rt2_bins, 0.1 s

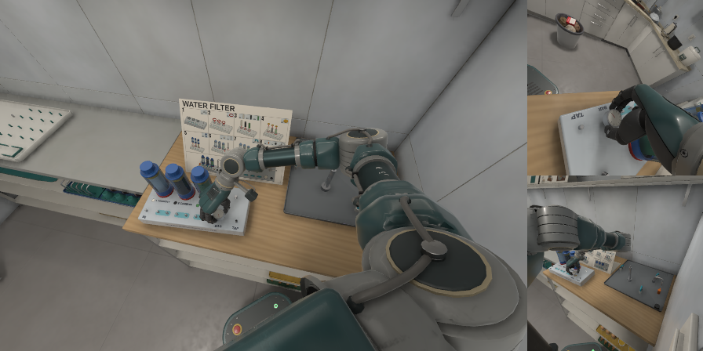R 438 -28 84, 1 -1 -100, -17 98 -1, 31, tips 15 23 124, 24 68 125, 7 70 125, -10 40 64, -21 39 58. Base. Head -27 56. Camera 118 -35 738, 50 -25 -83, -45 -89 0

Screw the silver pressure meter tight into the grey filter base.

0 128 129 128 130 128 97 211 128 129 127 128 128 128 128 128 128 128 128 126 128 128 127 128 128 128 128 128
